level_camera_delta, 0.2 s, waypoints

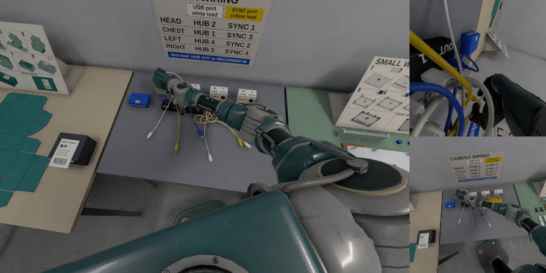R -181 642 601, 1 39 92, -100 0 1, 8, tips 18 30 107, 18 62 108, 7 44 74, -10 40 65, -22 39 58. Base. Head -18 65. Camera 741, 0 91 41, 100 0 0

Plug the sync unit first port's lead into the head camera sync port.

R501498501495500500499t500500500i500500500m500500500r500500501l500500500 B500500500
